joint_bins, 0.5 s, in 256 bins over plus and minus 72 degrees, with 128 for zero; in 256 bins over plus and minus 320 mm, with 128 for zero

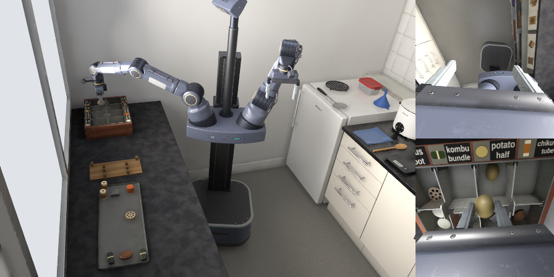R joints 101 49 -20 37 23 77 -43, -111 -792 143, 0 0 -100, -94 -33 0, 37. L joints -19 15 3 60 -21 111 15, 427 208 517, 0 0 -100, 0 -100 0, 110. Torso joints 563. Base. Camera 1895 -126 1248, -83 1 -56, -2 100 5

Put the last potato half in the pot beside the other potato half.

133 136 129 115 129 132 130 83 128 128 128 128 128 128 128 255 128 128 128 128
